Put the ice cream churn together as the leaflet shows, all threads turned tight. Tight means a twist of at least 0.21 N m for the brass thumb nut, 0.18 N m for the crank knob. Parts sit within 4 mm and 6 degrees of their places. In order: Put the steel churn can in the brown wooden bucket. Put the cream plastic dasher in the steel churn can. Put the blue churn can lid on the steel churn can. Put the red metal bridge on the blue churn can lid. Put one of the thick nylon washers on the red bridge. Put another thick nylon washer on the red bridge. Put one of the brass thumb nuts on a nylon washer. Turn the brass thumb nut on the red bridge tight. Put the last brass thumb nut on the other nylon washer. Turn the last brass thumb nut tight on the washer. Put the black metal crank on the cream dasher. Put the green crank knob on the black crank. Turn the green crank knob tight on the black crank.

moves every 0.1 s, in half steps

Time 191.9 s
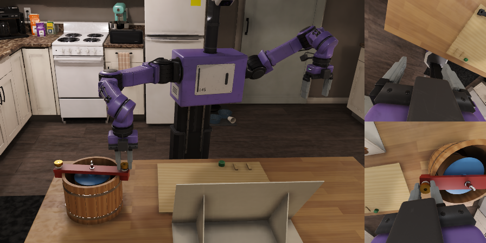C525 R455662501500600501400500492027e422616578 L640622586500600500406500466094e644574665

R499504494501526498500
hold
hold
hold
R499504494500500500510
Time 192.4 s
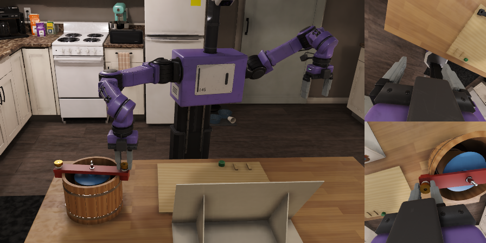C525 R455662501500600501400500498027e422616578 L640622586500600500406500466094e644574665

R499504494500500500508e506498492
hold
hold
R501506496501474498500
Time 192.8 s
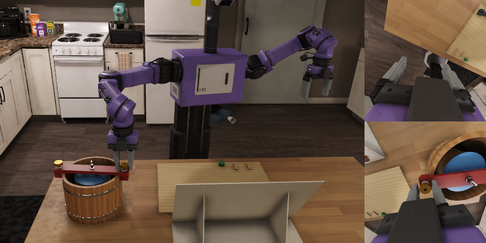C525 R455662501500600500400500499035e422617578 L640622586500600500406500466094e644574665

R501504496501428498500
R500504497501384498500
R498504496501362498500
R498506496501354498500
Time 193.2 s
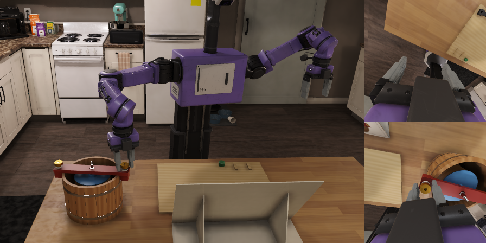C525 R455662502500600501415500448035e422616578 L640622586500600500406500466094e644574665

R499504494500352497500
R501504493498352499500
R499504494498352499500
R499504494500352500500
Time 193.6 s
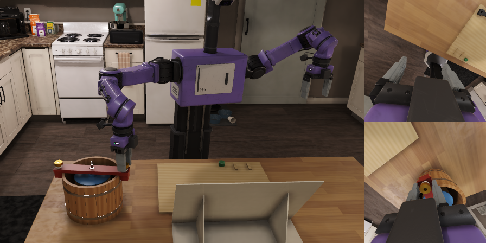C525 R455662501500600500484500401035e422614578 L640622586500600500406500466094e644574665

R499504494501352498500
R501504496501354498500
R499504494501354498500e507488495
R499504494498352499500
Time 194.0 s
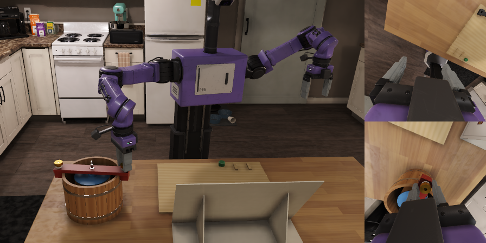C525 R455662502500600501565500424035e422612578 L640622586500600500406500466094e644574665

R499504494498352499500
R499504494500352497500
R501504496501352498500
R499504494501352498500
